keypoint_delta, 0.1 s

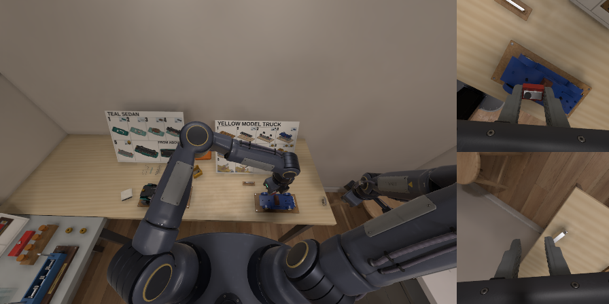R 513 650 273, 24 95 21, -80 32 -51, 31. L 201 665 308, 1 100 4, 91 -2 41, 28. Base. Camera 1583, 0 78 63, 100 0 0

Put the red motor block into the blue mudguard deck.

R500500500 L555512494477501476523499509 B500500500
